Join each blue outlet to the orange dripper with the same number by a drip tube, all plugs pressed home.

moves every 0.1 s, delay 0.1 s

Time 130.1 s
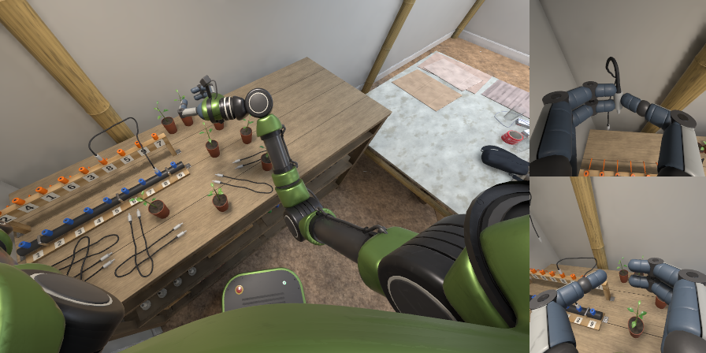C559 R442600380422517560561500579027t500477630i512521631m488521631e530640298 L294542344441534573579505562005t500512628i512490631m488490630e362591273

hold
hold
R501500498 L505498500
L508498502
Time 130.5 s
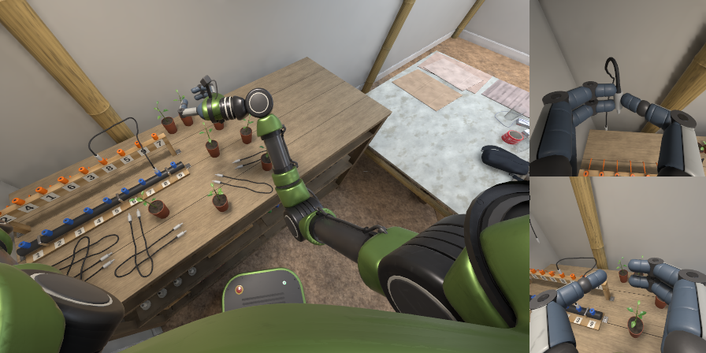C560 R443600380422517560561500579027t500477630i512521631m488521631e530640297 L295542345441534573579505561005t500512628i512490631m488490630e361591272

R501502498 L515498506499501500500
R502504499 L522498510498502500500
R502507500 L530499514497502500500
R502508500 L537498517497502501500
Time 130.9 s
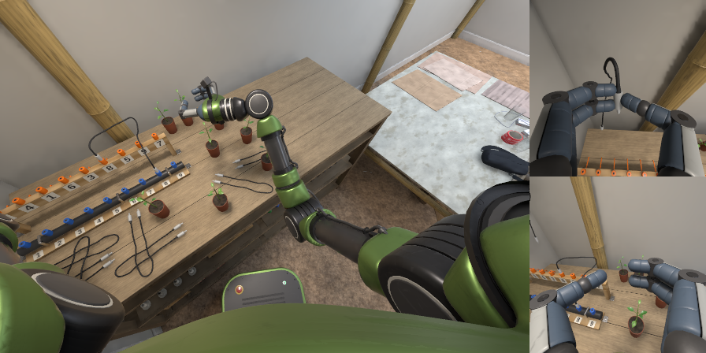C560 R443602380422517560561500579027t500477630i512521631m488521631e530640297 L300542347442535573579506560005t500512628i512490631m488490630e363592275

R502509500 L544498521497502501500
R502510499 L550498524498503501500
R502512499 L558499527498503501500
R502514499 L565499529498503501500
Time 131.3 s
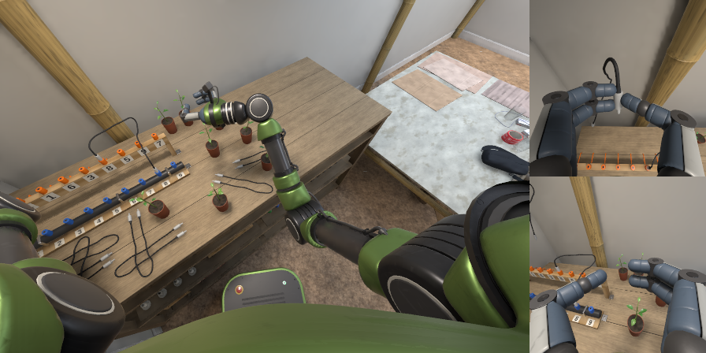C560 R443605380422517560561500579027t500477630i512521631m488521631e531641296 L315542355443537574581509558005t500512628i512490631m488490630e367595281

R502516499 L572499530499503502500
R502517499 L577499531
R502517499 L579500531500503501500
R502517499 L580499530501503501500
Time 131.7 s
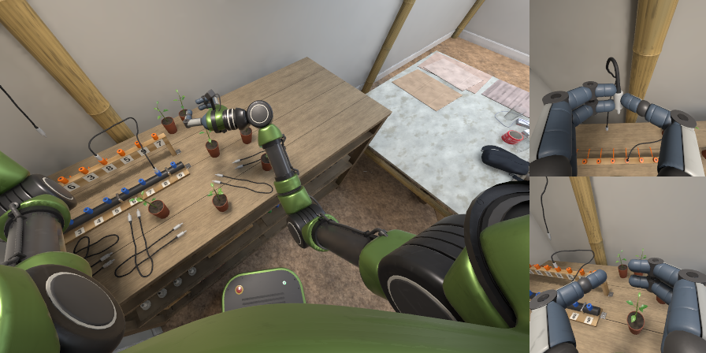C560 R443611380422517560561500579027t500477630i512521631m488521631e532643293 L340542366445537575582511555005t500512628i512490631m488490630e378600293

R502518499 L580499530502503500500
R502518499 L580498529503503500500
R502518500 L579498529503504499500
R502517500 L579499529503504499500
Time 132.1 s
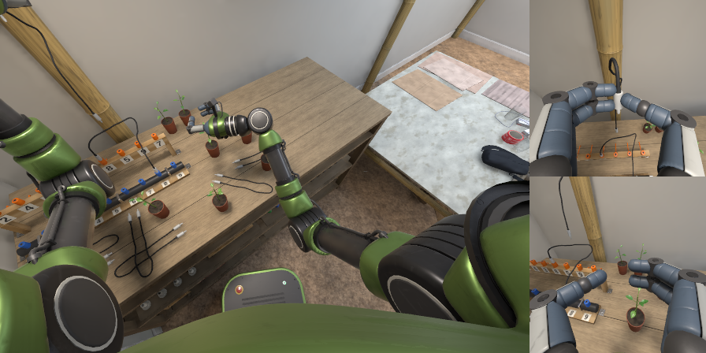C560 R443618380422517560561500579027t500477630i512521631m488521631e533644291 L368542377447535578584510553005t500512628i512490631m488490630e393604305

R502516499 L576499527502504498500
R502516499 L573499525502504499500
R502515499500501500500 L566498521501504499500
R502513499 L560498518501504499500
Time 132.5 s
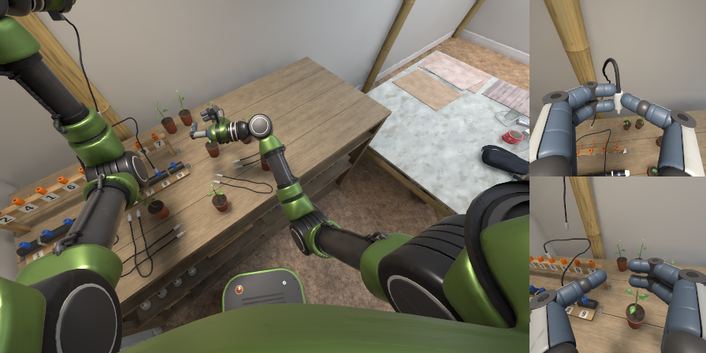C560 R443624381422517560561500579027t500477630i512521631m488521631e534645289 L394542387452533581587507549005t500512628i512490631m488490630e411606314

R501510498 L553499515501504499500
R501509498 L547499513500503499500
R501508499 L541500511500503499500
R501508499 L536499509
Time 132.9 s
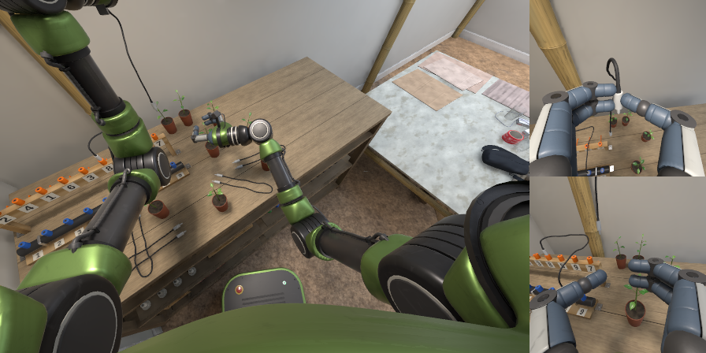C560 R443628380423517561562500579027t500477630i512521631m488521631e535646287 L413542393455534583589506545005t500512628i512490631m488490630e425606318

L525499505500502500500
L513499502
R501499499
hold
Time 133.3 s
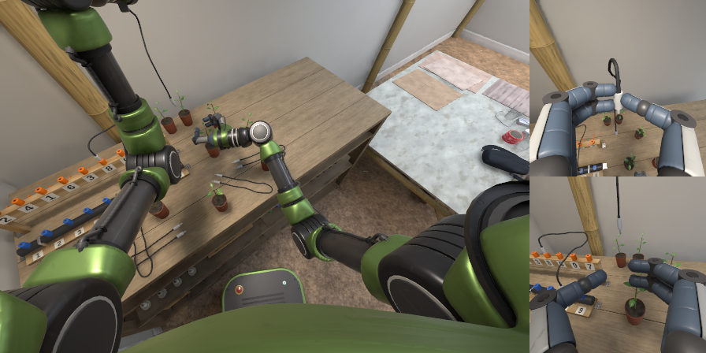C560 R443630380422517561562500579027t500477630i512521631m488521631e535646287 L420542395457534584590506544005t500512628i512490631m488490630e431605320

hold
hold
hold
L500500498
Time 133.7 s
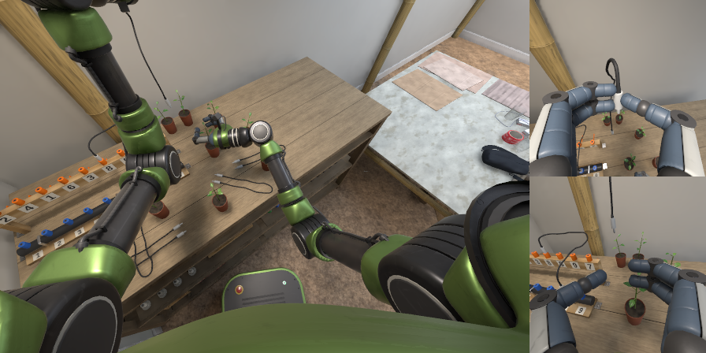C560 R443630381423517561562500579027t500477630i512521631m488521631e535646287 L420542395457534584590506543005t500512628i512490631m488490630e432605320

hold
hold
hold
hold
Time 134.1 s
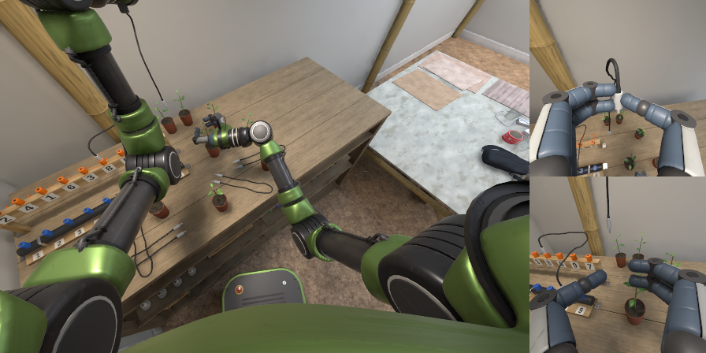C560 R443630381422517561562500579027t500477630i512521631m488521631e535646287 L420542395457534584590506543005t500512628i512490631m488490630e431606320

hold
hold
hold
hold
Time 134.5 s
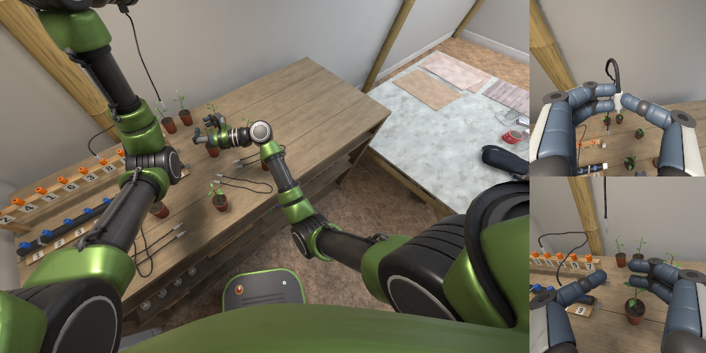C560 R443630381422517561562500579027t500477630i512521631m488521631e535646287 L420542395457534584590506543005t500512628i512490631m488490630e431606320

hold
hold
hold
hold
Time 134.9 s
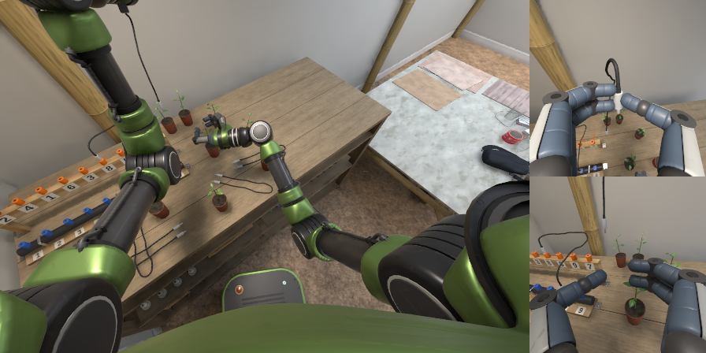C560 R443630381422517561562500579027t500477630i512521631m488521631e535646287 L420542395457534584590506543005t500512628i512490631m488490630e431606320

hold
hold
hold
hold
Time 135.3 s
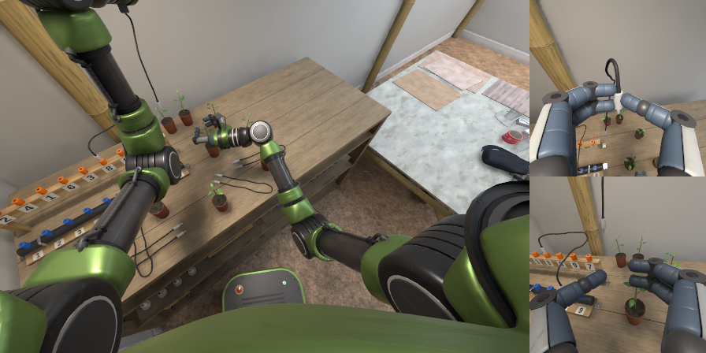C560 R443630381422517561562500579027t500477630i512521631m488521631e535646287 L420542395457534584590506543005t500512628i512490631m488490630e431606320

hold
hold
hold
hold
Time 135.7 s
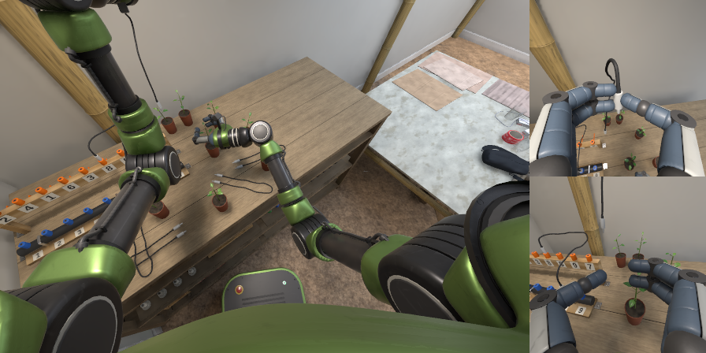C560 R443630381422517561562500579027t500477630i512521631m488521631e535646287 L420542395457534584590506543005t500512628i512490631m488490630e431606320

hold
R482492503497500498500
R464484508494499495500
R450480514491499494500
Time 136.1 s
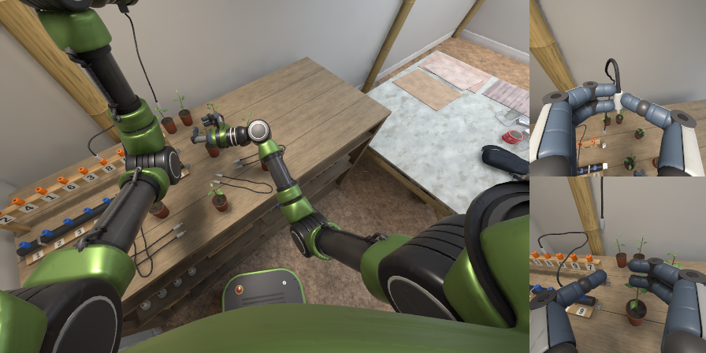C560 R440629381423519560562501579027t500477630i512521631m488521631e534646288 L420542395457534584590506543005t500512628i512490631m488490630e431606320

R447483519490499493500
R449488522490499493500
R452491524491499493500
R457495525492499493500
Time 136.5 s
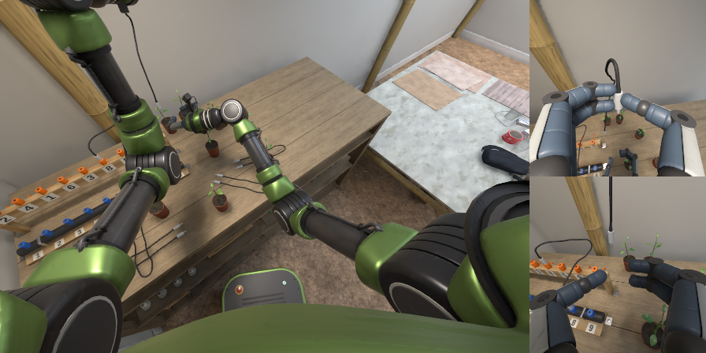C560 R422624388424533556561505579027t500477630i512521631m488521631e522635300 L420543395457534584590506543005t500512628i512490631m488490630e432606320

R461496525493499494500
R466498523495499496500
R472499520
R479499515499500499500
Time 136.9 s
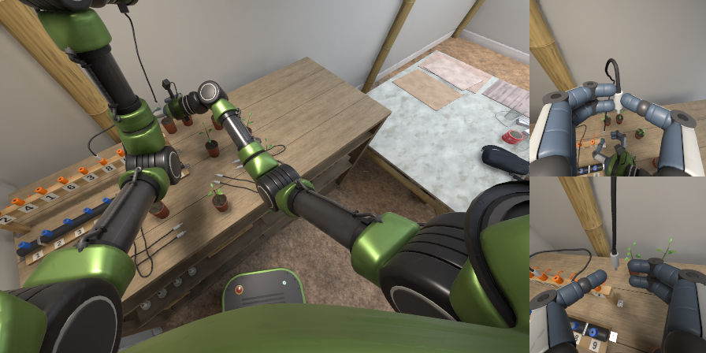C560 R408623397426542552560508580027t500477630i512521631m488521631e510619312 L420542395457534584590506543005t500512628i512490631m488490630e432606320

R486499510
hold
R499499501
hold
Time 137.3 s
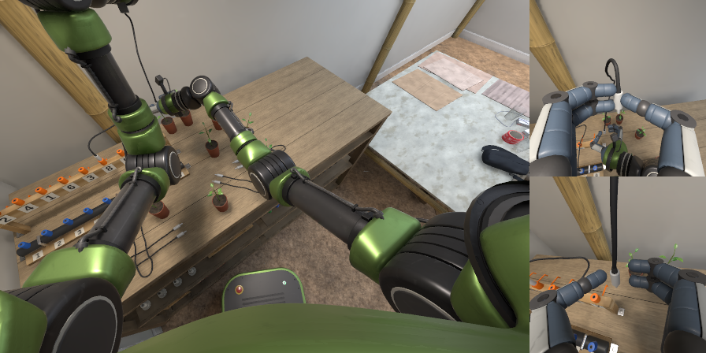C560 R403624401426543552560508580027t500477630i512521631m488521631e506610316 L420542395457534584590506543005t500512628i512490631m488490630e432606320

hold
hold
R501499498501500503500
R500499498502500506500
R500499497504501509500
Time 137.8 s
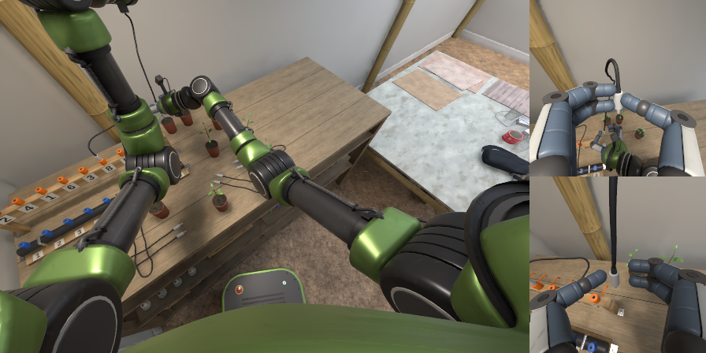C560 R402623401426542552560508580027t500477630i512521631m488521631e506610316 L420542395457534584590506543005t500512628i512490631m488490630e432606320

R500499498504501509500
hold
hold
hold
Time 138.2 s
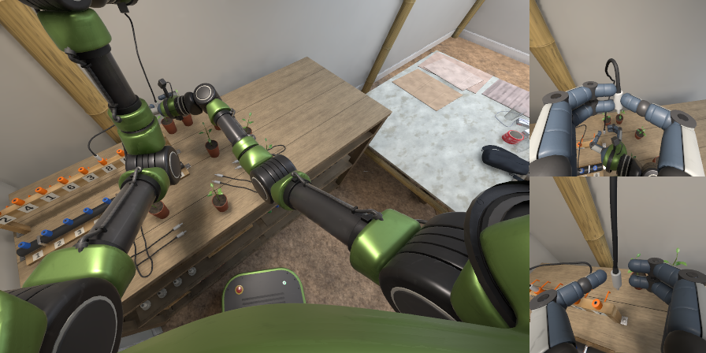C560 R402623401422533554560510579027t500477630i512521631m488521631e507613315 L420542395457534584590506543005t500512628i512490631m488490630e432606320

R502500498500500501500
hold
R502499498
Rt500505500i500496500m500495500
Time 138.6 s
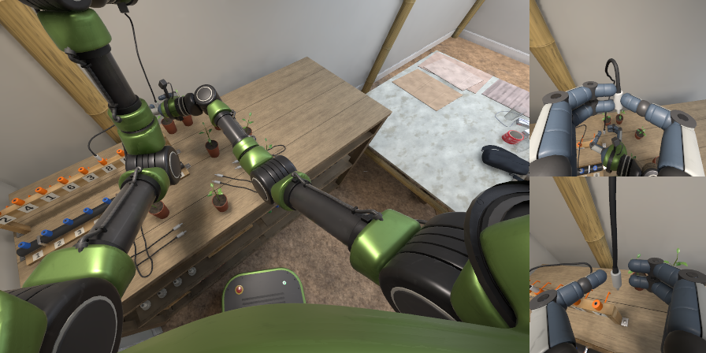C560 R402624401422532554560511579027t500477630i512521631m488521631e507613315 L420542395457534584590506543005t500512628i512490631m488490630e432606320

R501499498i500495500
R501499497501500501500t500506500i500495500m500495500
Rt500506500i500495500m500495500
Rt500506500i500495500m500495500
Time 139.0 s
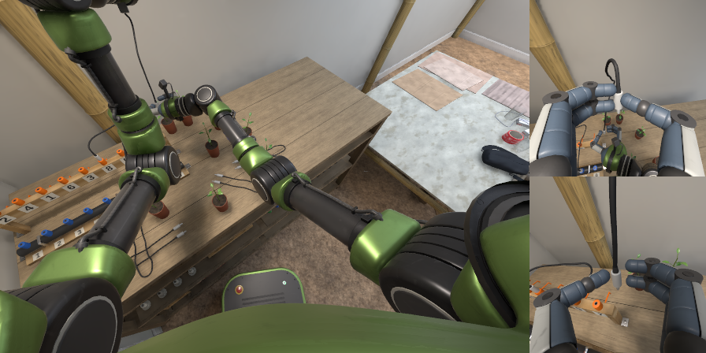C560 R402624401422532554560511579018t500482630i512517631m488517631e507614314 L420542395457534584590506543005t500512628i512490631m488490630e432606320

Rt500505500i500495500m500495500
Rt500502499i500499499m500499499
Rt500503497i500498498m500497498
Rt500506495i500496497m500496497
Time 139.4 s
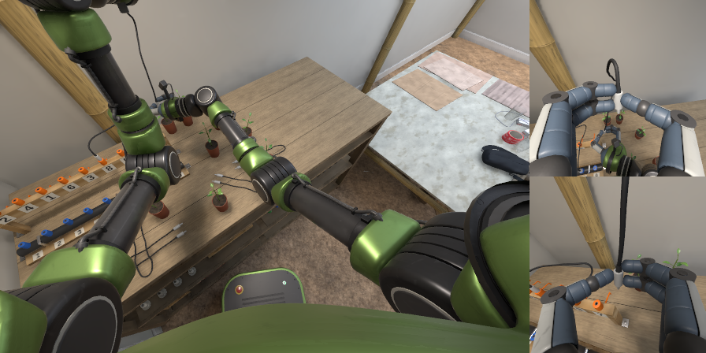C560 R402624401422531554560511580009t500487630i512513631m488513631e507614314 L420542395457534584590506543005t500512628i512490631m488490630e432606320

Rm500495497
hold
Rt500505497i500496498
R502498498
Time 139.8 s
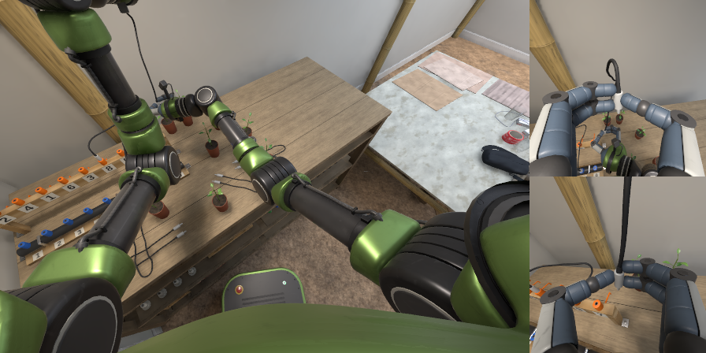C560 R402624401422531554560511580007t500489628i512512630m488513630e507614314 L420542395457534584590506543005t500512628i512490631m488490630e432606320

hold
hold
hold
R498500497501501500500t500506497i500495498m500494498 L492504495499500501500
R495502495502502499500t500508496i500494498m500493497 L480510492498502501500
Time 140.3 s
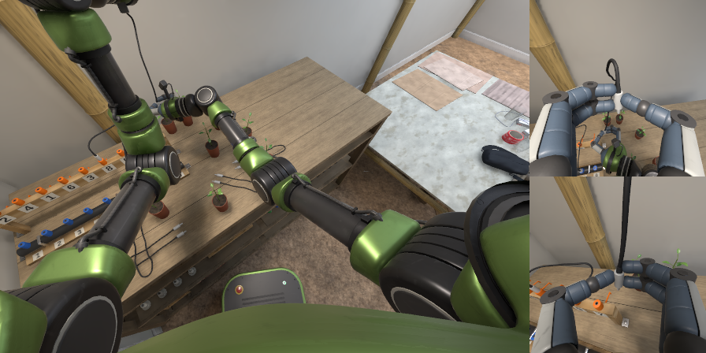C560 R402623400422531554560511579007t500489628i512512629m488513630e507614314 L420542395457534584590506543005t500512628i512490631m488490630e432606320

R491504492502504499500 L463519486496503502500
R488505490503505499500 L451525481495505502500
R486505488503506500500i500494497 L442531476495505501500
R486504487503506501500 L439534474496505500500
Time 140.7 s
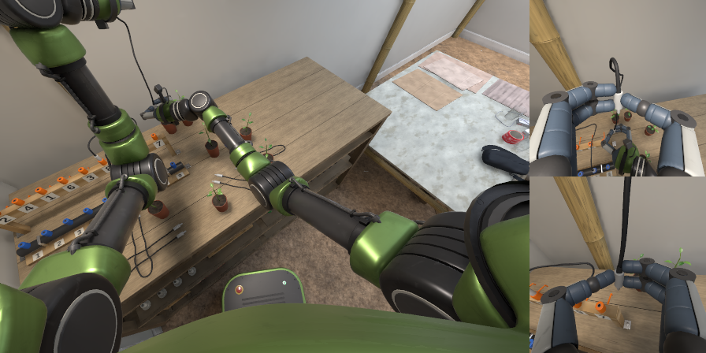C560 R398625398425530559563508577006t500489628i512512630m488512630e506616312 L407550390460537584591510539005t500512628i512490631m488490630e422609316

R489503486503506502500 L438536472498504499500t500495497i500505497
R490502486502505503500 L440537472500503497500
R492501486501504504500 L441539472503502495500
R492501486500504505500 L441540472505500494500
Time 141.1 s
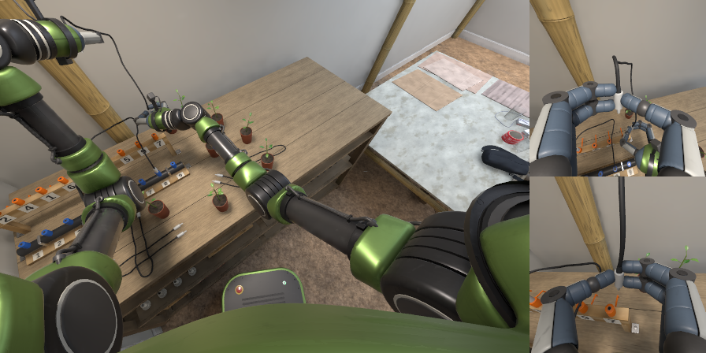C560 R394627394429527565568507573006t500489628i512512630m488512630e504619307 L385563381465540585593509535005t500512628i512490631m488490630e406618303

R492501486500504504500 L440541473507498494500
R491502485500504503500 L441541473509496495500
R489502485501504501500 L442543474512494497500
R487503484502505499500 L445546475514493500500
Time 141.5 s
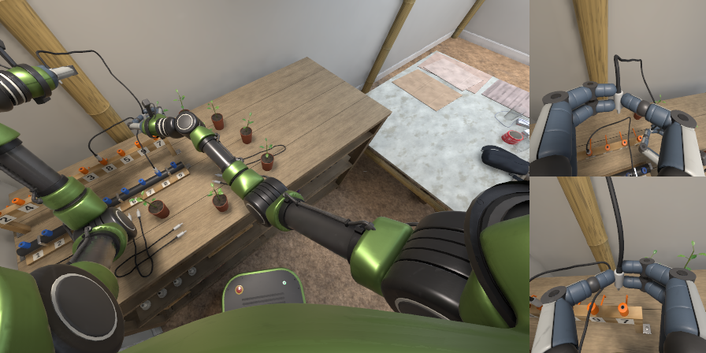C560 R390627390431524568571510569006t500489628i512512630m488512630e503622303 L363578372466534587593499537005t500512628i512490631m488490630e399629285

R483503482504506497500 L449548477514491504500
R481502482505507495500 L455548478514490509500
R479500482507508494500 L463546481511490513500
R480499483509508494500 L472543483509490515500
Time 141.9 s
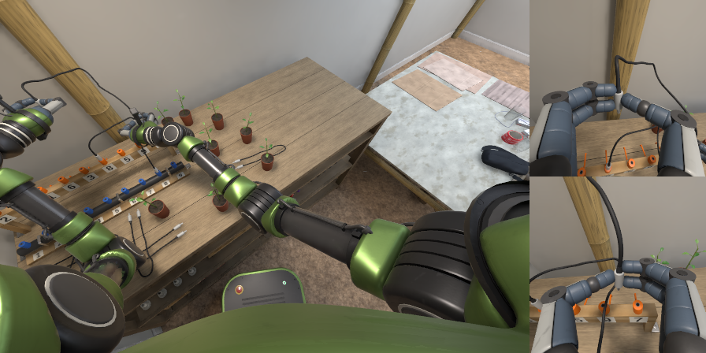C560 R384629385437523574577504564006t500489628i512512630m488512630e500622299 L345595365455517588589497546005t500512628i512490631m488490630e405641269

R483501484509506495500 L481537487506491515500
R486505486508505496500 L488530489504493513500
R491514489506503497500 L493520493502495510500
R495522492504502498500 L497512495501497506500
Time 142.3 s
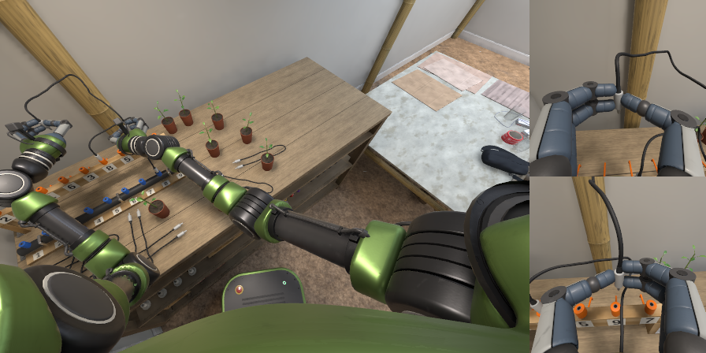C559 R378630380444519581581493558006t500489628i512512630m488512630e494621295 L337607361445502584583508555005t500512628i512490631m488490630e413647261

R499525496 L499505498
R501522498501501500500 L501501499500499501500
R502513499
L502499499
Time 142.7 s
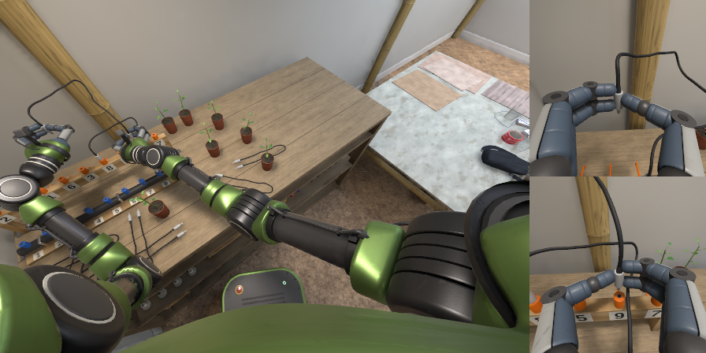C560 R377639379446517582582490556006t500489628i512512630m488512630e493620294 L336610360443500582582511556005t500512628i512490631m488490630e415648259

hold
hold
hold
R501498498
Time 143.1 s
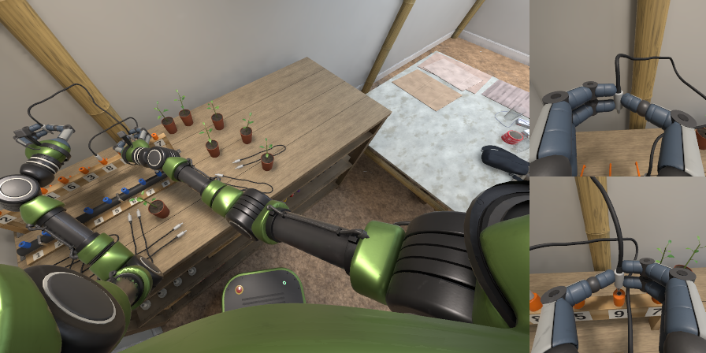C560 R377640379446517582582490556006t500489628i512512630m488512630e493620294 L336610360443500582582511557005t500512628i512490631m488490630e415648259

hold
L502498499
R501497498
hold
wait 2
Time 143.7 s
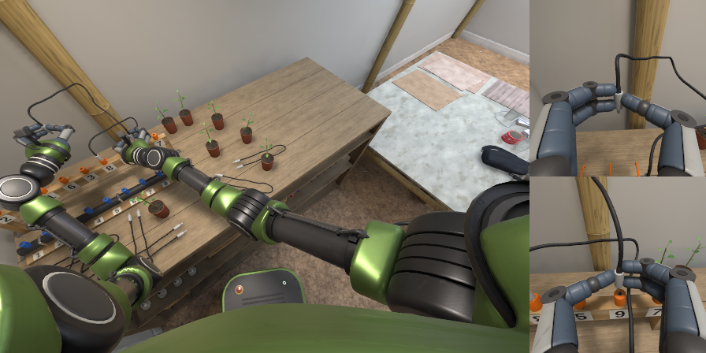C560 R376639379446517582582490556006t500489628i512512630m488512630e493619294 L336610360443500582582511556005t500512628i512490631m488490630e415648259

R502502499
R503505500501500500500
R503507500
R502506500
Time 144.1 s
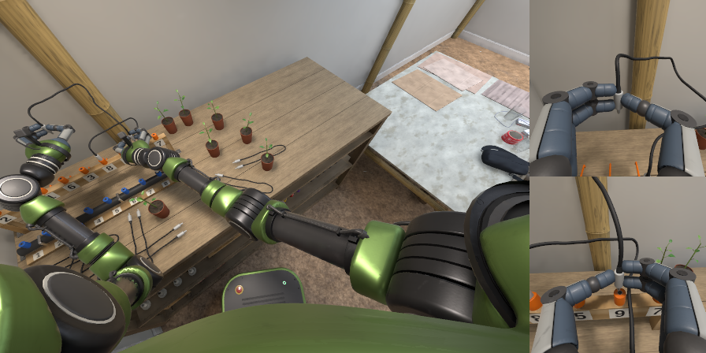C560 R376641379446517582582490556006t500489628i512512630m488512630e492619294 L336610360443500582582511556005t500512628i512490631m488490630e415648259

R501505499
R502504499
R502503498
hold
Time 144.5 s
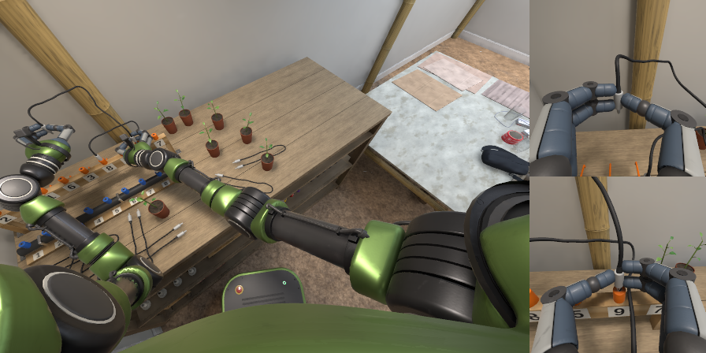C560 R376643379446517582582490556006t500489628i512512630m488512630e492618294 L336610360443500582582511556005t500512628i512490631m488490630e415648259

hold
hold
R501502498500499499500t500512492i500490495m500489494
R501506498t500516488i500487493m500485492
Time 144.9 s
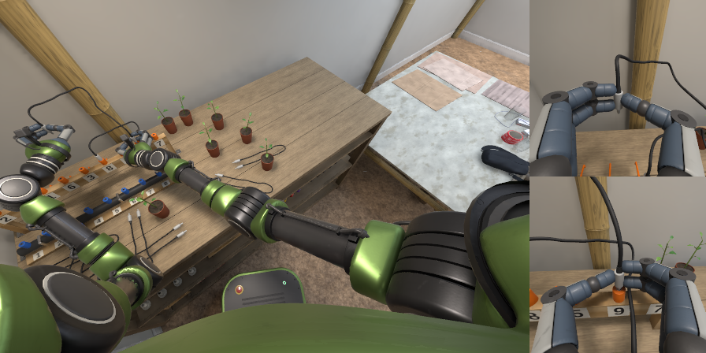C559 R376643379446517582582490556006t500489628i512512630m488512630e492618294 L336610360443500582582511556005t500512628i512490631m488490630e415648259

R501512498499499499500t500517488
R501516497498500499500i500487493
R500517498t500515489
R500518498i500486492
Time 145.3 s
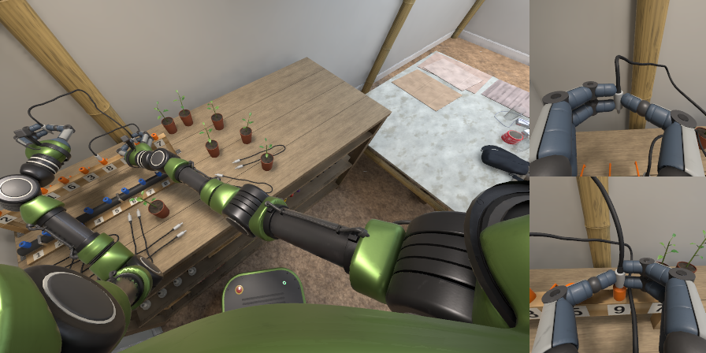C559 R375645380445517582582489557004t500491627i512512630m488513630e490617296 L336609360443500582582511557005t500512628i512490631m488490630e415648259

R501516496499500499500
R503516494
R503516495
hold
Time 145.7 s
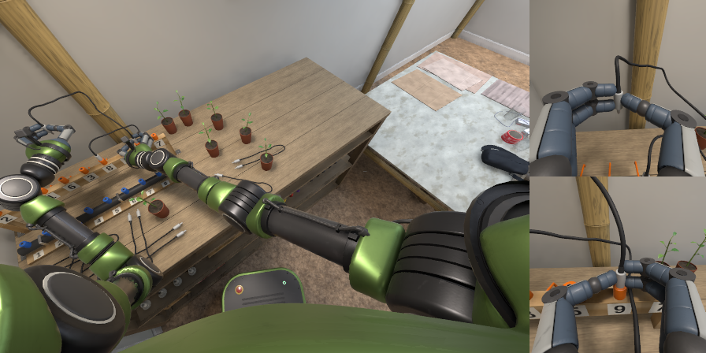C559 R375646380446518582582489556004t500492626i512512630m488513630e488614297 L336609360443500582582511557005t500512628i512490631m488490630e414648260

hold
hold
hold
R503510496
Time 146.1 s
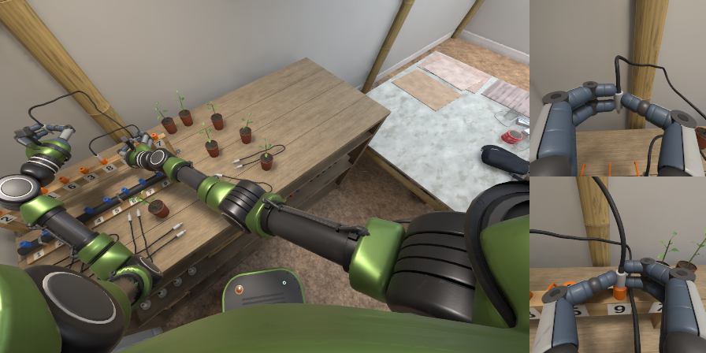C559 R374646381446518582582488556004t500492625i512512630m488513630e488613298 L336609361443500582582511557005t500512628i512490631m488490630e414648260

R504504496499499501500
R505500496500500501500
R505496497501500502500
R505495496
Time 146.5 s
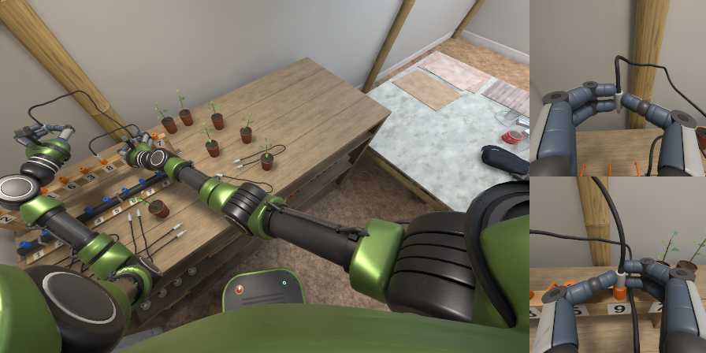C559 R376646380446518582582489557004t500492626i512512630m488513630e490615296 L336610360443500582582511556005t500512628i512490631m488490630e415648259

hold
hold
R503496497
hold
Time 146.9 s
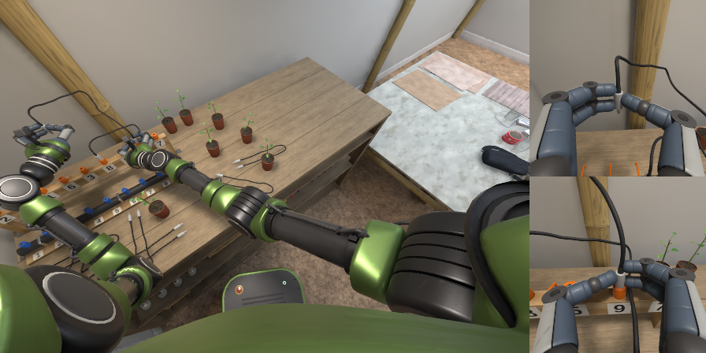C560 R377646379445517582582489557004t500491626i512512630m488513631e492618294 L337610360443500582582511556005t500512628i512490631m488490630e416648258

hold
Rt500514490
Rt500508494i500491494m500490493
Rt500496500i500501498m500500498
Rt500487503i500509500m500508500
Rt500487503i500510500m500509500
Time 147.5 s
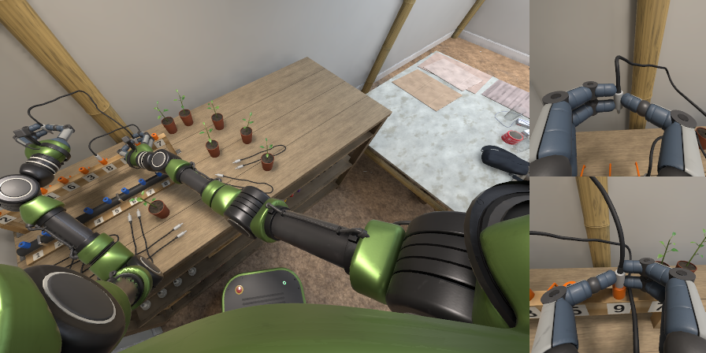C560 R377646379445517582582489557006t500490626i512512630m488513630e492618294 L337610360443500582582511556005t500512628i512490631m488490630e416648258

Rt500489503i500509501m500509501
Rt500496501i500504501m500504500
Ri500501500m500501500
Rm500499500
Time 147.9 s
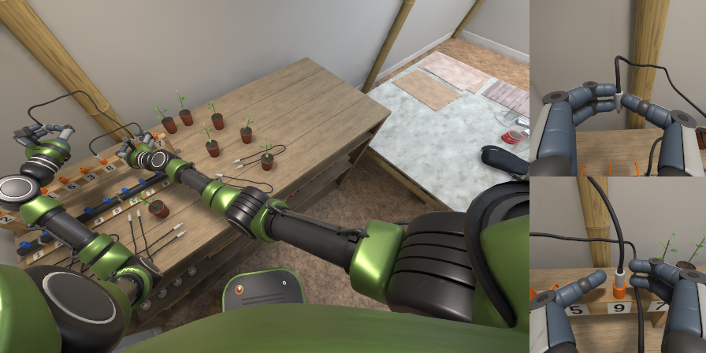C559 R376645379445517582582489557028t500477630i512522630m488522631e492618295 L336610360443500582582511557005t500512628i512490631m488490630e415648259

hold
R503498498
R505496493
R509494487
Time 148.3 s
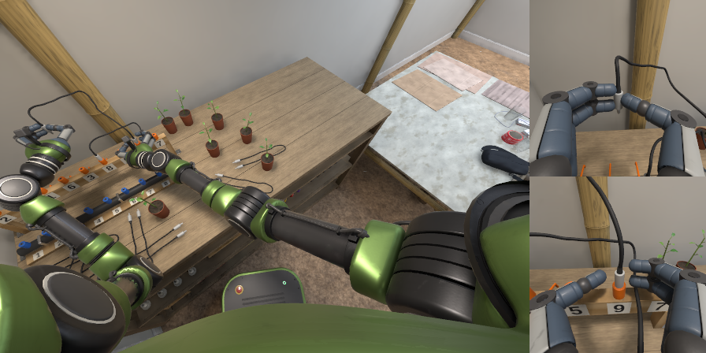C560 R377645379445517582582490557028t500477630i512522630m488521631e492618295 L336610360443500582582511556005t500512628i512490631m488490630e415648259

R517490475
R525485464
R531478457500499501500
R533472456
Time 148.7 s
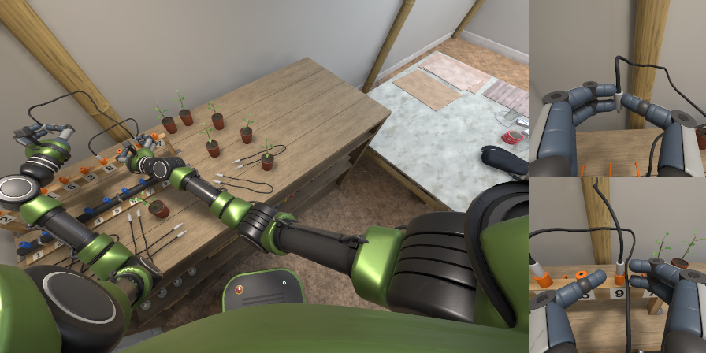C560 R382642370445517582582489557028t500477630i512522630m488521631e499628288 L336610360443500582582511556005t500512628i512490631m488490630e416648259

R529467463
R523466471
R516469481501501500500
R511476487
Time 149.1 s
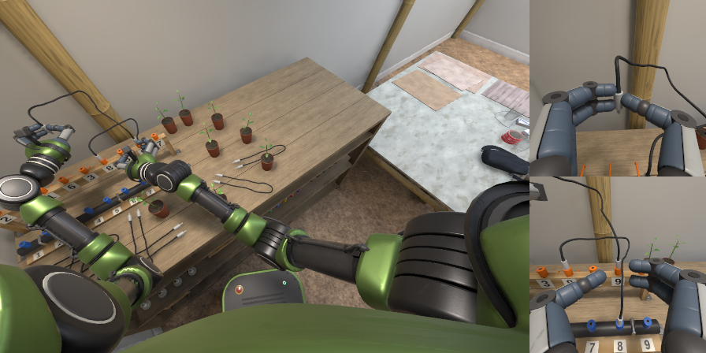C559 R391631358444517581581490558028t500477630i512522630m488521631e508639279 L336610360443500582582511556005t500512628i512490631m488490630e415648259

R507485492500501500500
hold
hold
hold
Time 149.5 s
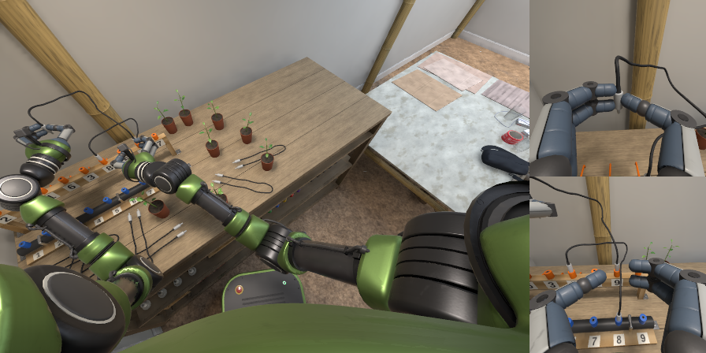C559 R394626355445517582582490557028t500477630i512522630m488521631e510641278 L336610360443500582582511556005t500512628i512490631m488490630e415648259

hold
hold
R501499500
R501500500
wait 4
